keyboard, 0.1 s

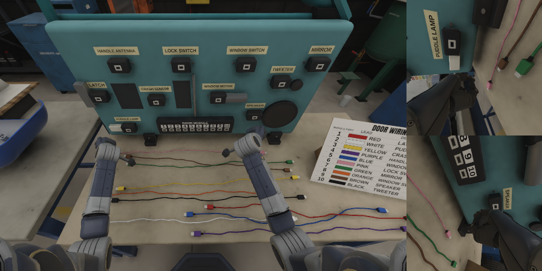R 254 573 468, 62 77 13, -5 -13 99, 0, tips 33 78 95, 29 110 121, 5 40 64, -10 38 59, -22 37 55. L -472 633 450, -71 71 0, 1 0 -100, 0, tips 32 -78 94, 29 -110 121, 5 -40 64, -10 -38 59, -22 -37 55. Base. Head 0 48. Camera 711, 0 75 67, 100 0 0

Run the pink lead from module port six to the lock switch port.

R> d6 f5 s2 l1
